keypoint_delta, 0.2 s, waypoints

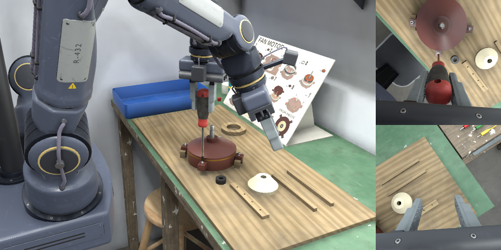R 173 344 711, 44 90 -3, -8 0 -100, 52. L 37 358 921, 0 100 0, 94 0 -35, 33. Base. Camera 568, 0 41 91, 100 0 0

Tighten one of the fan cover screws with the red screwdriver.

R500500500 L500500501471499521528499478 B500500500
